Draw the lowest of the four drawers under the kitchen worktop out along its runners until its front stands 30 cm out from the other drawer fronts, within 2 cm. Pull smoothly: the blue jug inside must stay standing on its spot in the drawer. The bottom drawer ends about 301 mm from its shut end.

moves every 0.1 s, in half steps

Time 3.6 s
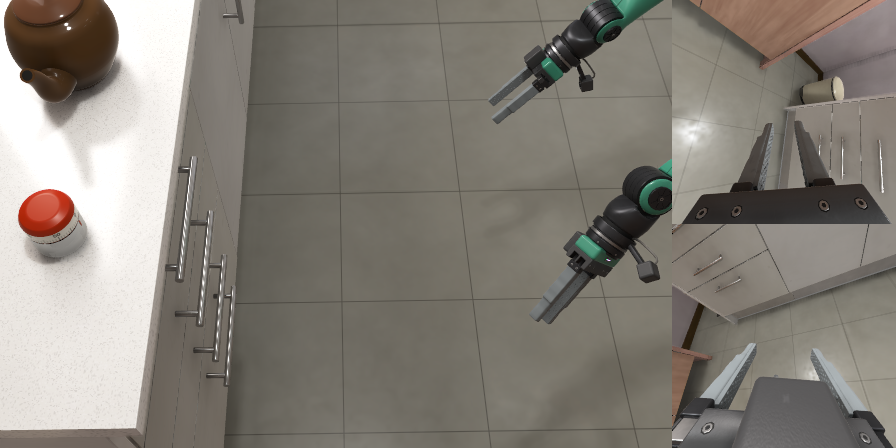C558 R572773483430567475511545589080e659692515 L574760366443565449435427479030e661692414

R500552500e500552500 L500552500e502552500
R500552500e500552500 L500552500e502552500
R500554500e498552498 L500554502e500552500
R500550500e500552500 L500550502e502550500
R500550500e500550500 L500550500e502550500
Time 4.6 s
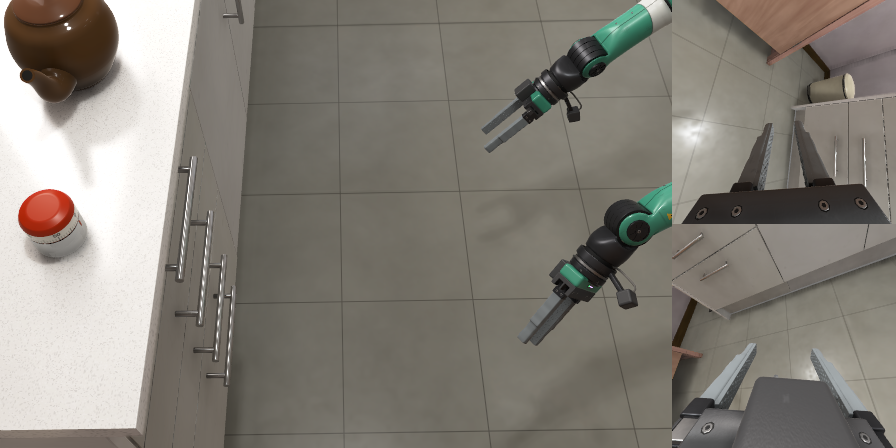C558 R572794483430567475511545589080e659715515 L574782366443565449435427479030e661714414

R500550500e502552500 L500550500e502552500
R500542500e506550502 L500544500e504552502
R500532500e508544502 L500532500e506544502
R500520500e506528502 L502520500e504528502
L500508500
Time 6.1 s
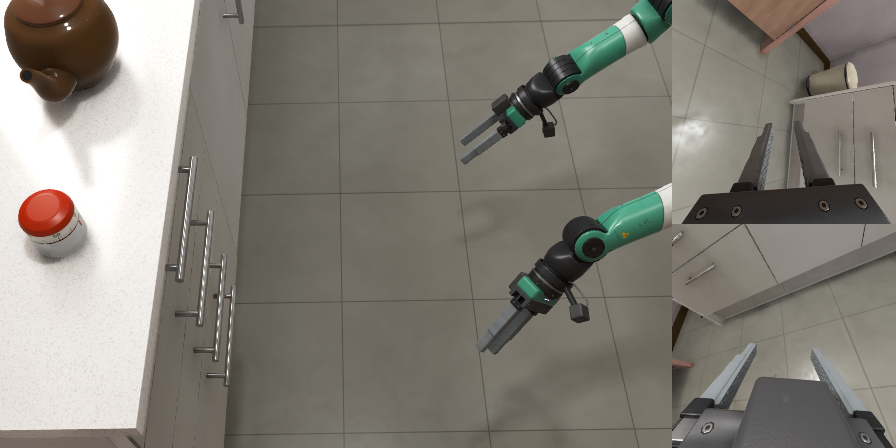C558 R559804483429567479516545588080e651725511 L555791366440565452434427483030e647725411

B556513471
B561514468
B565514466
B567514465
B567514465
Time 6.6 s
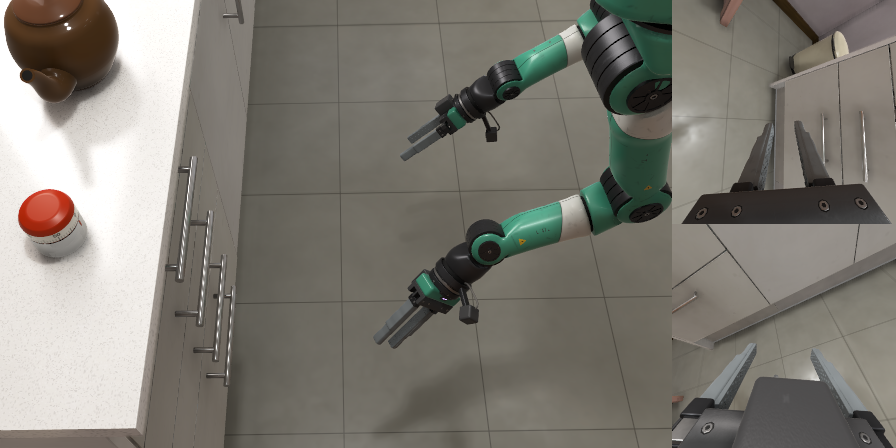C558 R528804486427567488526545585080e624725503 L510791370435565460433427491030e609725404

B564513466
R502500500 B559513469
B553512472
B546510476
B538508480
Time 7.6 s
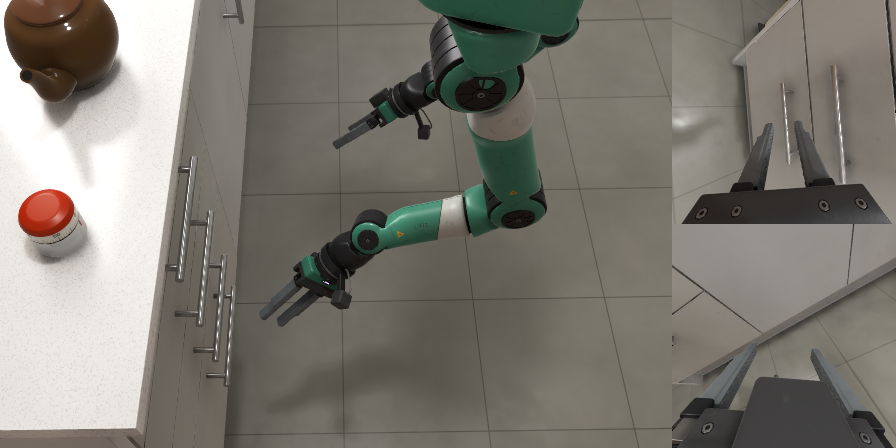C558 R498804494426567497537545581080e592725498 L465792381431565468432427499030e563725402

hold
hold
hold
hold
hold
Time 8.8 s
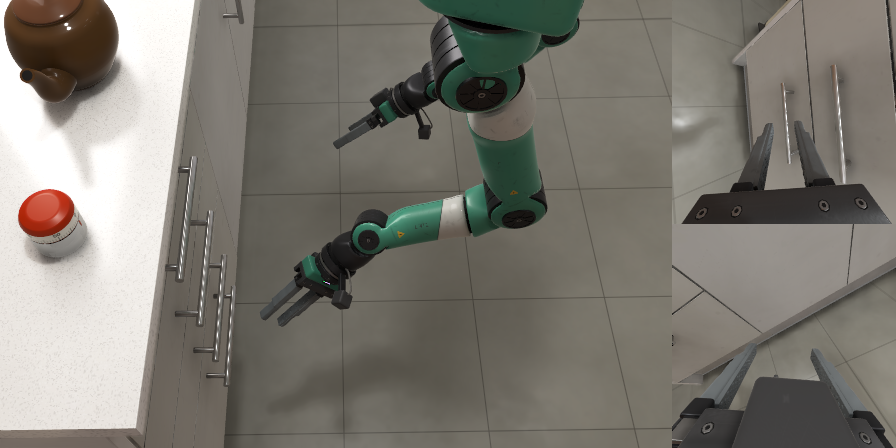C558 R498804494426567497537545581080e592725498 L465792381431565468432427499030e562725402

L440552499
L426566500
L420572500
L422572500
L432562501500500500500
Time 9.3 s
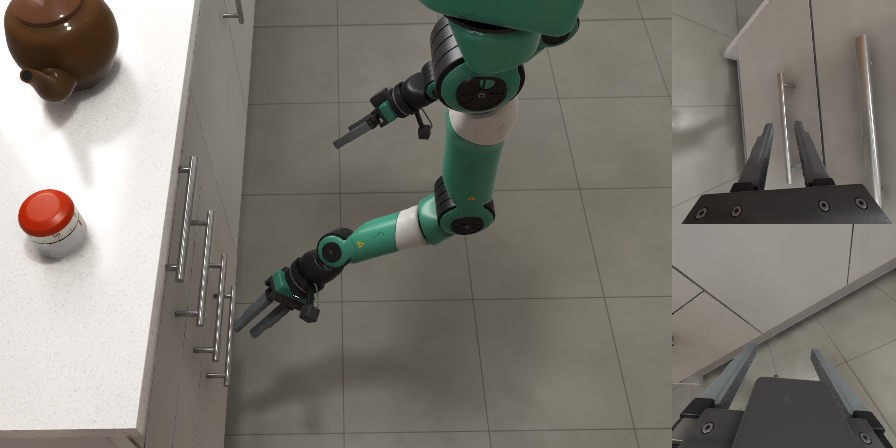C558 R498804494426567497537545581080e592725498 L451804381430564468432426499030e542729402

L446552501
L464538502
L478526503
hold
hold
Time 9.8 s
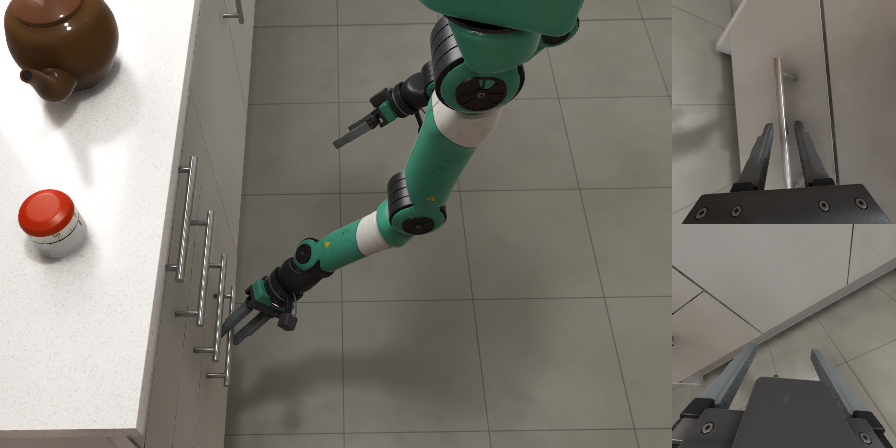C558 R498804494426567497537545581080e592725498 L441813381430564468433426499030e526728402

L500502500500502500500
hold
hold
hold
L500500500500500500470
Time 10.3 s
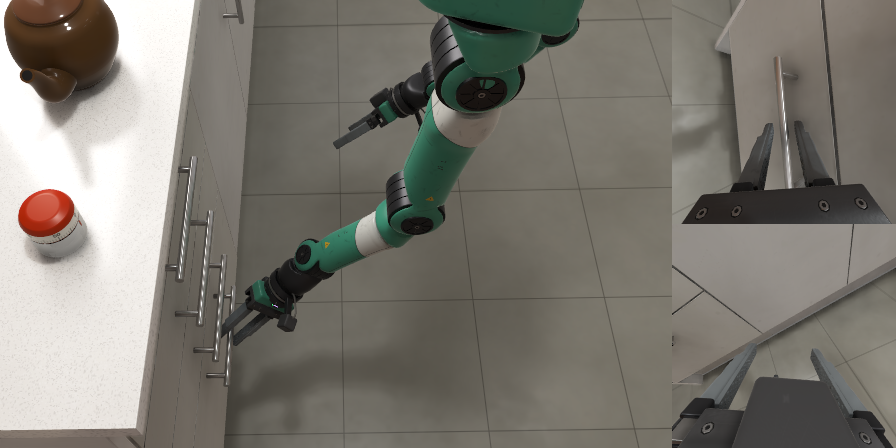C558 R498804494426567497537545581080e592725498 L441813381430564469433426500030e525728402

hold
hold
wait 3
L502502500
L506502500
L512502501
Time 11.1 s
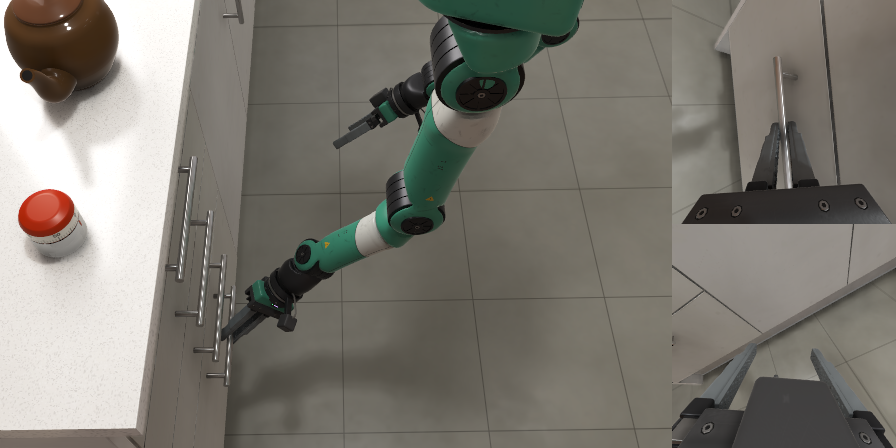C558 R498804494426567497537545581080e592725498 L441813381430564469433426500012e526728402

L520502499
L530502499
L540502500
L550502500
L562502501
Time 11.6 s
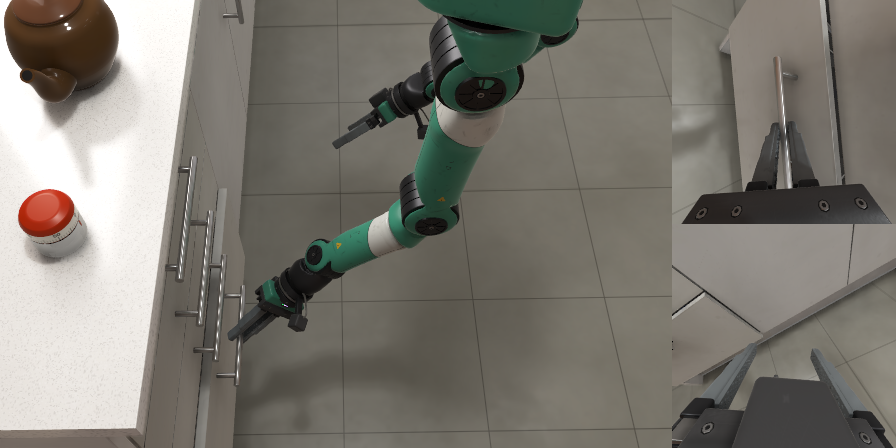C558 R498804494426567497537545581080e592725498 L447813381430564469433426500012e532729402

L574502500
L590502500
L604502501
L618502502
L626502500
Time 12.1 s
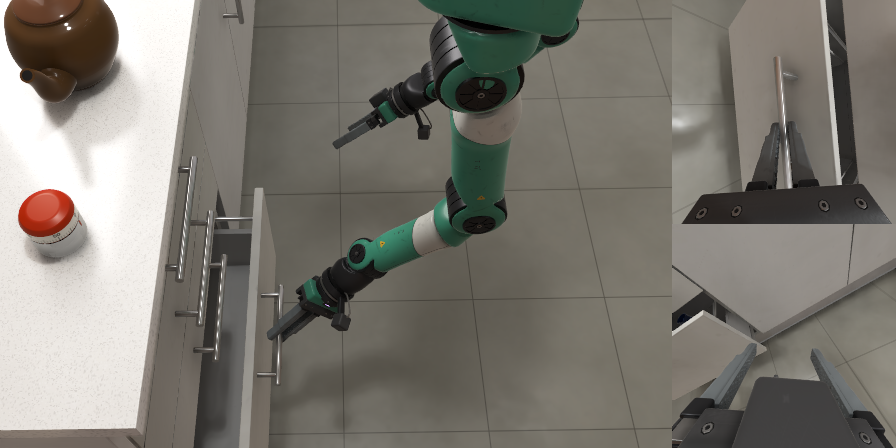C558 R498804494426567497537545581080e592725498 L467813381430564469433426500012e551728402

L628502500
L628502500
L626502500e580468494
L624502500e572468499
L618502502
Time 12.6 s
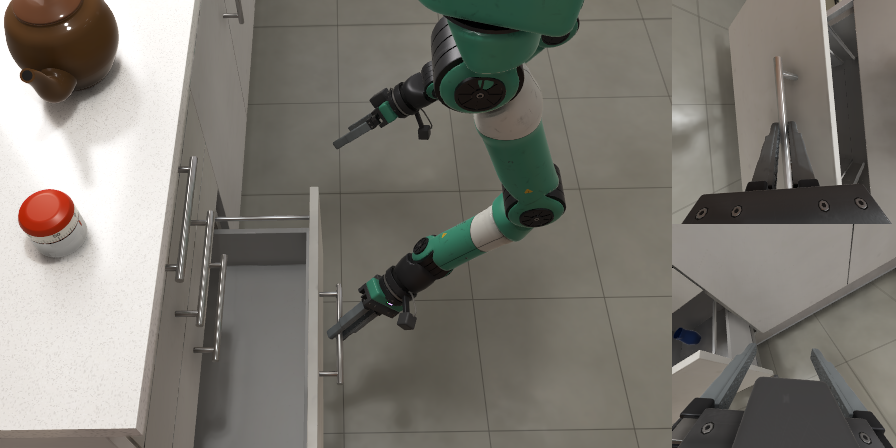C558 R498804494426567497537545581080e592725498 L492813382430564469433426500012e571722401

L610502501
L592502500
L574502502
L552502500
L536502500
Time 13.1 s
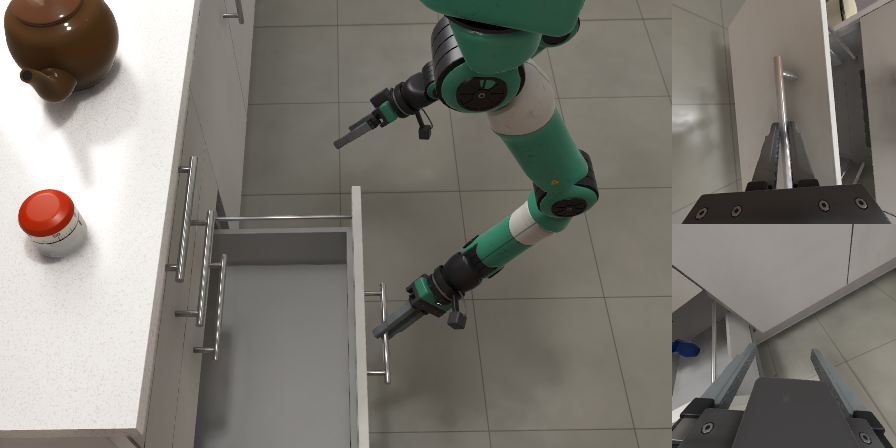C558 R498804494426567497537545581080e592725498 L515813382430564469433426500012e580717402

L520502501
hold
hold
hold
L502500500500500498528
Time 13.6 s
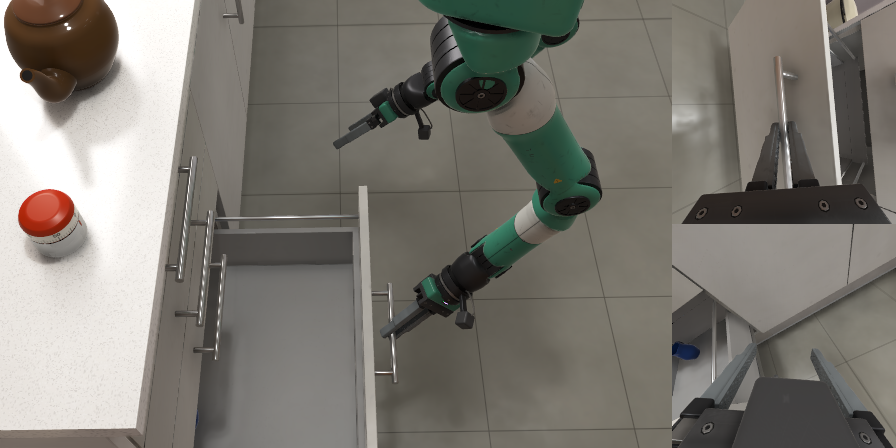C558 R498804494426567497537545581080e592725498 L517813382430564469433426500012e580716402

L504500500
L506498500
L508494500
L514486501
L524478501
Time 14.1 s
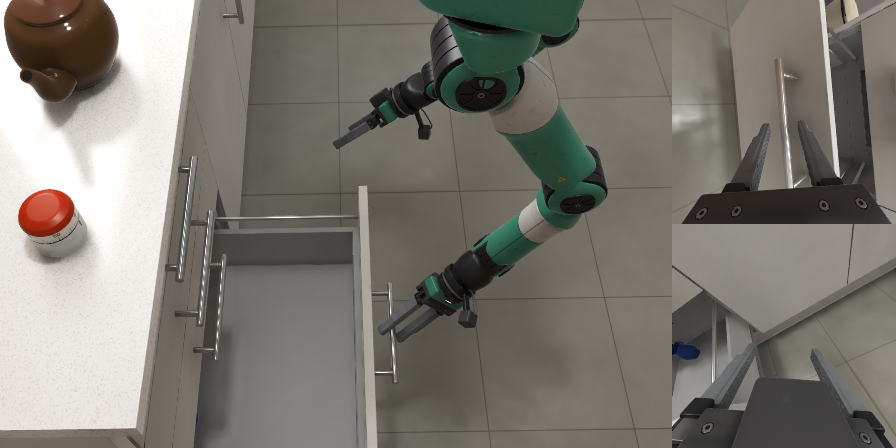C558 R498804494426567497537545581080e592725498 L519812382430564469432426500040e582715402

L540464500
L554452499
L562442499
L564440499
L552450500
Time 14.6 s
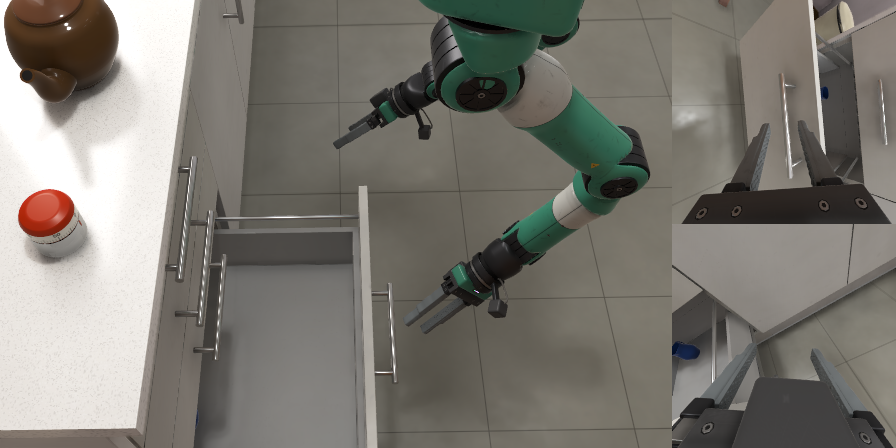C558 R498804494426567497537545581080e592725498 L531801382430565469432427500040e593705402

L538462500
L522478499
hold
L502498500
hold
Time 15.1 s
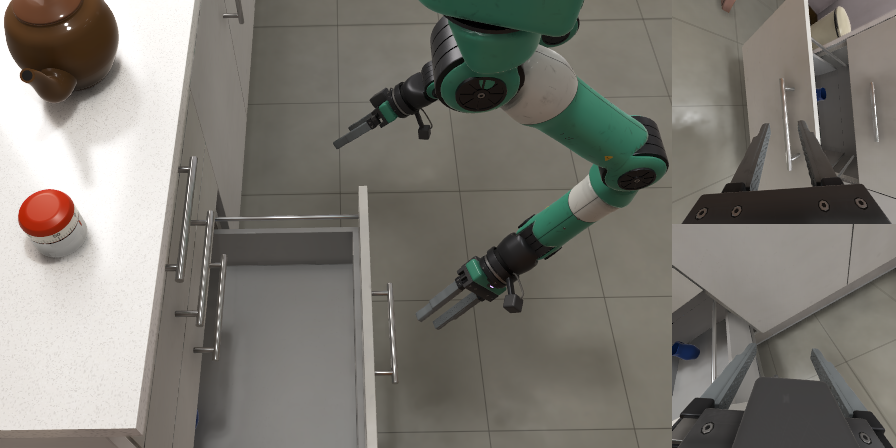C558 R498804494426567497537545581080e592725498 L535797382430565469432426500040e598700401

hold
hold
hold
hold
hold
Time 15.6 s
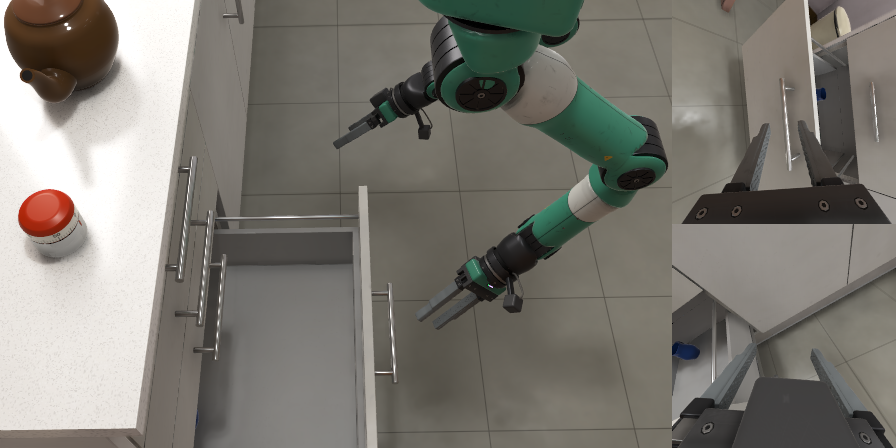C558 R498804494426567497537545581080e592725498 L535797382430564469432426500040e598700402

hold
hold
hold
hold
hold
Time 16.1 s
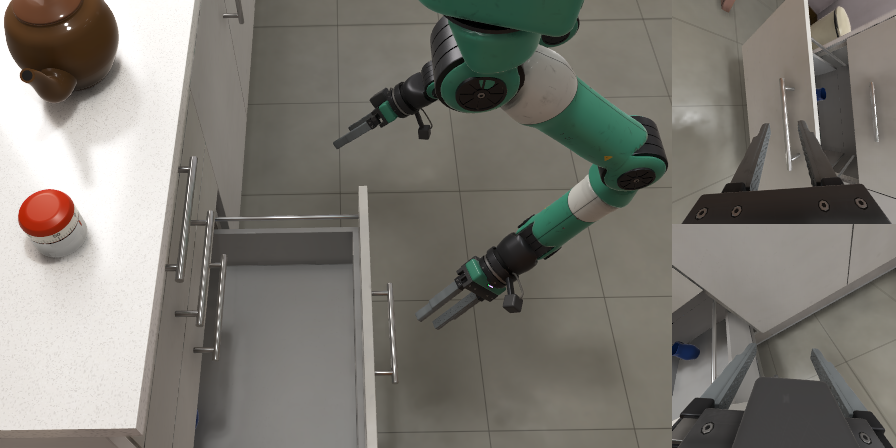C558 R498804494426567497537545581080e592725498 L535797382430564469432426500040e598700402

done
